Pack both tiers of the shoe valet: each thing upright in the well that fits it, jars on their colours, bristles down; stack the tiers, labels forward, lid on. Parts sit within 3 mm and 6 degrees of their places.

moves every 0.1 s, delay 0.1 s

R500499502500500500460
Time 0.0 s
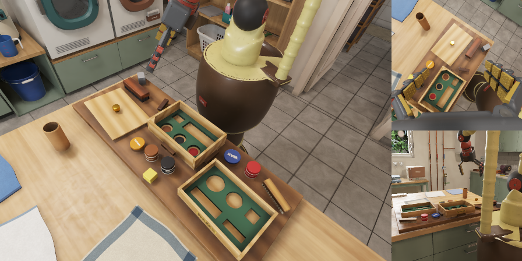C550 R476588388458590513515493599132e552475458

R499503498499504499460
R496510492498509496460
R492519484497516494500
R488526478496522492500
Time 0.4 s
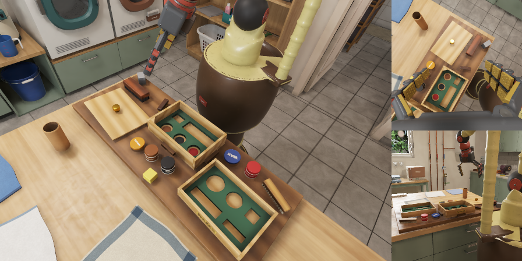C550 R475591386463592515524494597132e550476454

R487529475494526491500
R487530474493526492500
R488530476491527493460
R489530476490527493460
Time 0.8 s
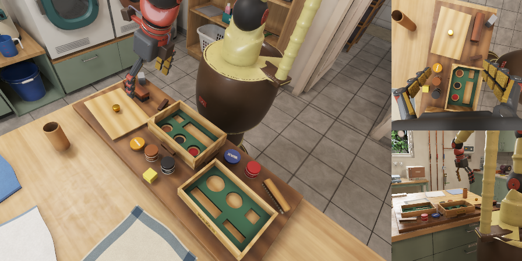C550 R469604374481596520557495582120e536481436

R488529475490527494460
R487530474490527495460
R487532475489526496461
R488533476489525497500
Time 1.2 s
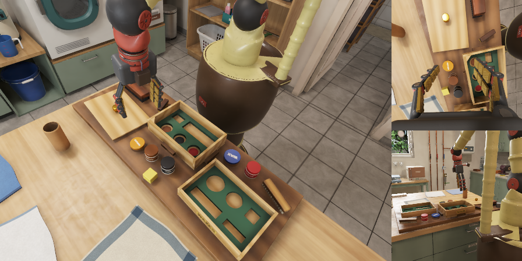C550 R464618363496599512584497554085e524488424

R491532481491521499500
R494529487493514500500
R497524494496508500500
R499516499
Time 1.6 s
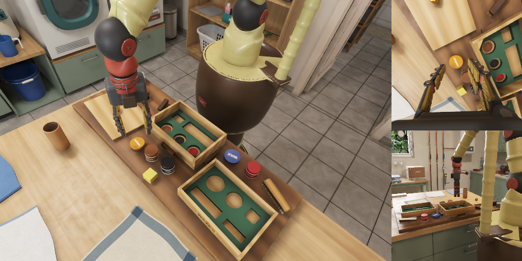C550 R461631355500600502595499530059e516495417

R500509501
hold
hold
hold
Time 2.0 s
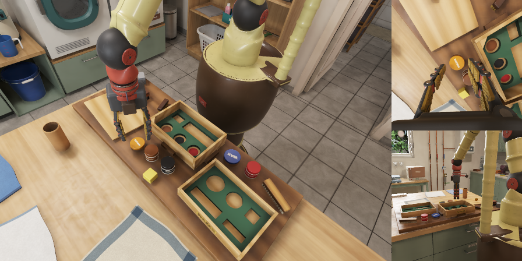C550 R461635355500600501596499528059e514498415

hold
R500498501499500500500
R500500501
R501507502
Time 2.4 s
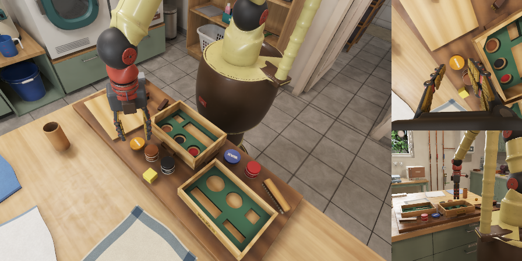C550 R461635355500600501596499528059e514498415

R501514502
R501517501
R500515501499500501500
R500511501
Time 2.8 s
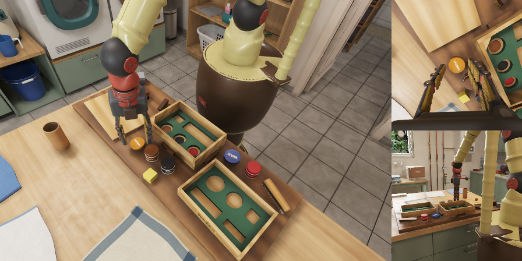C550 R461641355501600501596499528059e512500413

R501506502
R501502502500500500500
hold
hold
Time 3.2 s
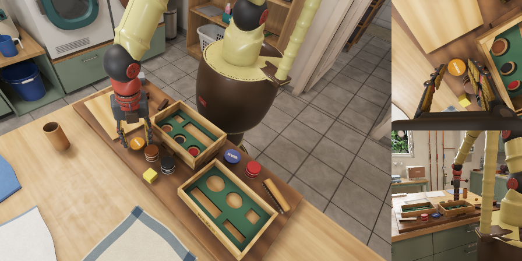C550 R461645355500600500596500528059e511502412

R500498501500500500478
hold
hold
hold
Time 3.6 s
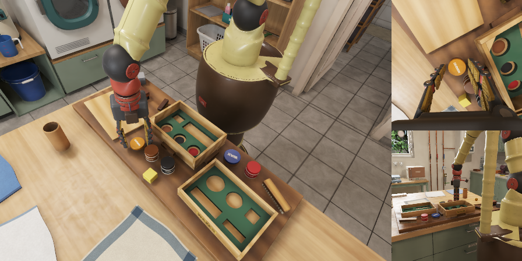C550 R461644355500600500596500528059e511502412

hold
hold
hold
hold
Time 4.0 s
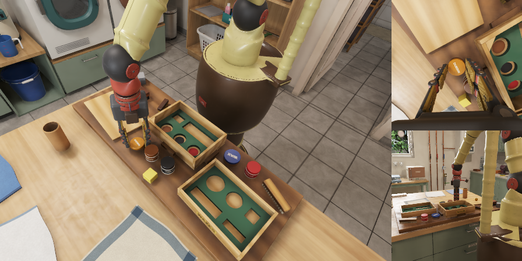C550 R461644355500600500596500528046e511502412

hold
hold
hold
hold
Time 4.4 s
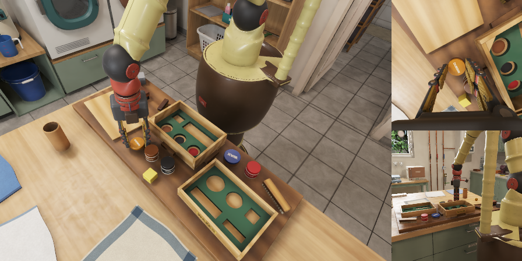C550 R461644355500600500596500528045e511502412

R501497502
R501497503
hold
hold
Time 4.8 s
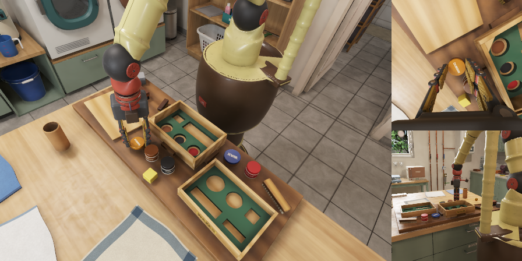C550 R461644355500600500596500528045e511501412

hold
R500485501
R500472501
R501461501
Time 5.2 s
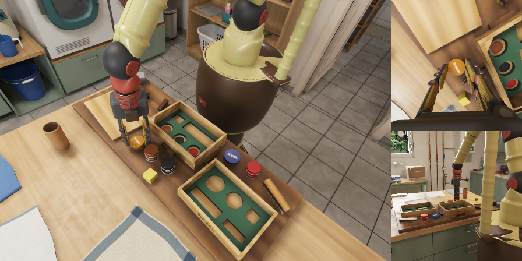C550 R461641355500600500596500528045e512501413

R504461501500501500500
R511465494500506500500
R521474487500512500500
R534483478500520499500
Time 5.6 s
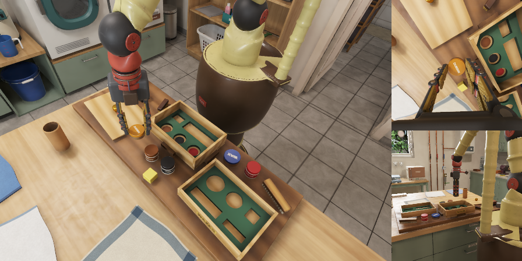C550 R464627354499600500597501523045e517494418

R543490473500525499500
R548495470500528500500
R549498469499528500500
R549498469499528499500
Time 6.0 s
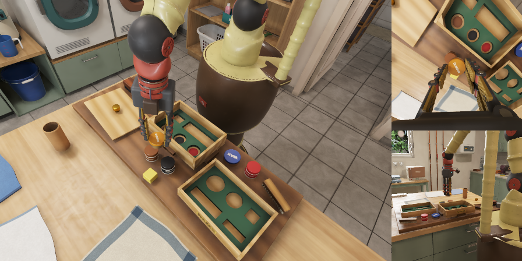C550 R482623342498600501599502487045e526492416

R549498470499528499500
R549499470499529499500
R549499469499529499500
R549498469499529499500
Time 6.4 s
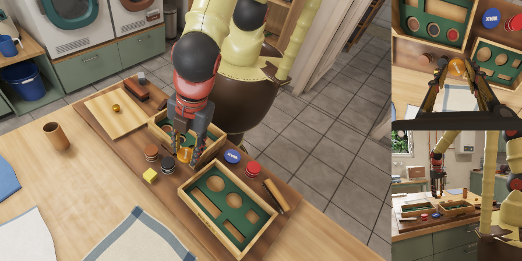C550 R502624330498600501586502448045e534493410

R549498469499529499500
R548500470499529499500
R546501470499528499500
R541507474499525499500
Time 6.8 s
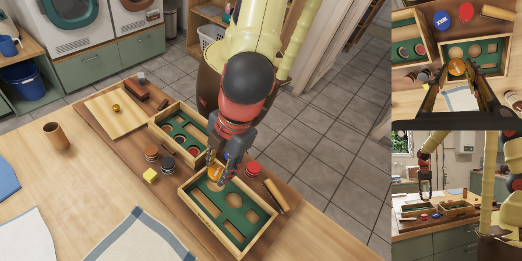C550 R523624317499600501557502418045e541495403

R533513480499520499500
R520521488499513499500
R509525496499506500500
R502522500
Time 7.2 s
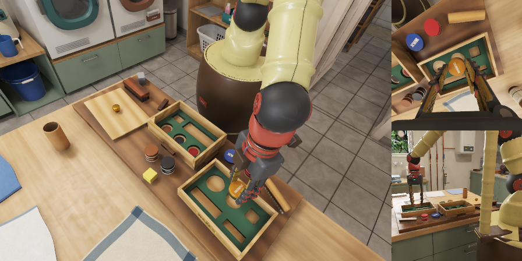C550 R535631309499600501535502406045e546500395

R500515502
R500506502
hold
hold
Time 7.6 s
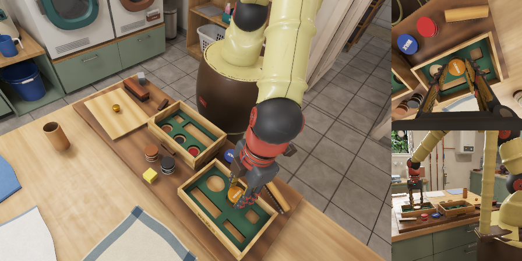C550 R535637309499600501535501406045e546503392

R500498501
hold
hold
R500499501500501499500
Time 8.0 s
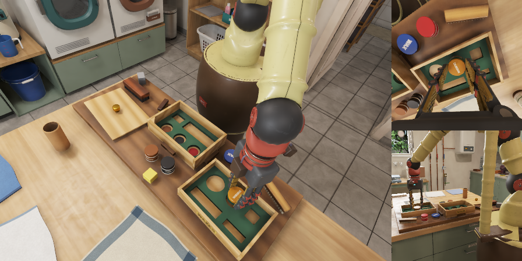C550 R535637309499600501535501406045e546503392

R500502501
R500504501500500499500
R501504501500500499500
R501503501
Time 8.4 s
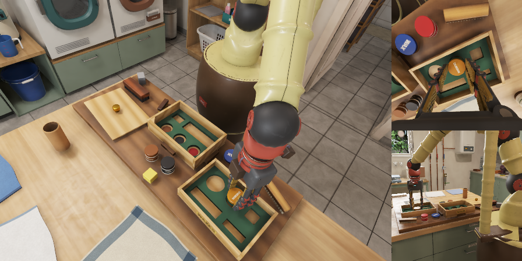C550 R535639309500600501534501406045e546504391

R500504502
R500504502
R500504502
R501502501
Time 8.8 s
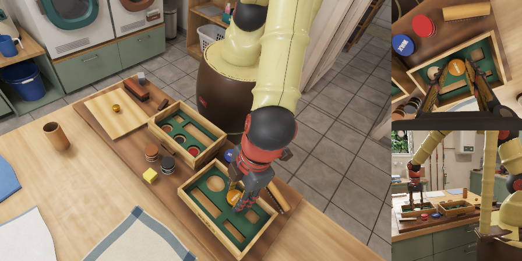C550 R535641309501600501534501406045e545505390

hold
hold
R500498502
R500498502500500500510
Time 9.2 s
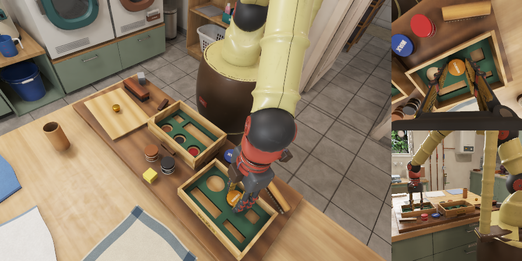C550 R535642309501600501534501406045e545506390

R500498502500500500506
hold
hold
hold
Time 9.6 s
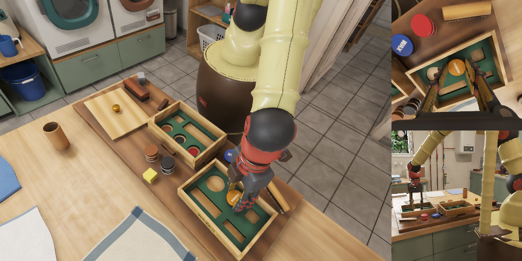C550 R535642309501600501534501406047e545506390

hold
hold
R501491501
R501480501500500500515
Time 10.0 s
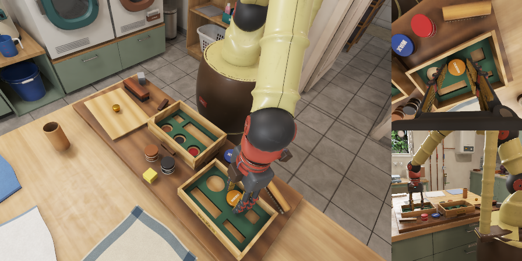C550 R535642309501600501534501406051e545506390

R501471503
R501468507500501500500
R502472518500504500500
R503477531500508500500
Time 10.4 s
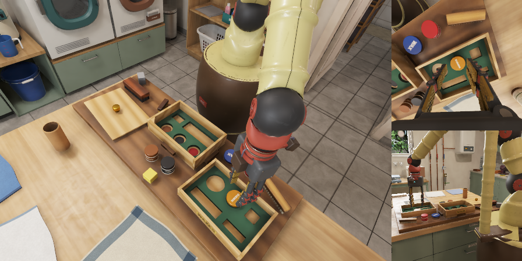C550 R535631310501600501533501406052e546501394

R504486545500511500500
R505492552500513500500
R506499554501514500500
R506503551501513500500
